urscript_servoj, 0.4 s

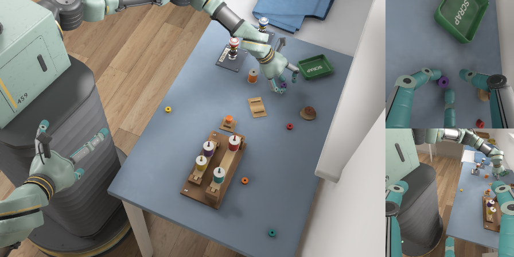R joints 60 38 -25 116 -87 107 -128, 355 -88 346, -32 84 -45, 91 14 -39, 142, tips 0 -82 147, 71 41 147, -71 41 147. L joints 72 64 -90 68 -133 53 36, 607 605 26, 50 28 -82, 71 41 57, 36, tips 0 27 146, 22 -13 147, -23 -13 147. Torso joints 324. Camera 844 -335 1184, -29 44 -85, 83 56 0
servoj([1.0476, 0.6626, -0.4356, 2.0198, -1.5207, 1.8620, -2.2375]) # right
rq_move(0) # right
set_thumb([0.000, -0.082, 0.147]) # right
set_index([0.071, 0.041, 0.147]) # right
set_middle([-0.071, 0.041, 0.147]) # right
servoj([1.2505, 1.1098, -1.5652, 1.1941, -2.3238, 0.9219, 0.6255]) # left
rq_move(190) # left
set_thumb([0.000, 0.027, 0.146]) # left
set_index([0.022, -0.013, 0.147]) # left
set_middle([-0.023, -0.013, 0.147]) # left
set_torso([0.324])

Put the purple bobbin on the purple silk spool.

servoj([1.2369, 1.1082, -1.5614, 1.1911, -2.3243, 0.9027, 0.6365]) # left
rq_move(244) # left
set_thumb([0.000, 0.016, 0.146]) # left
set_index([0.013, -0.008, 0.147]) # left
set_middle([-0.013, -0.007, 0.147]) # left
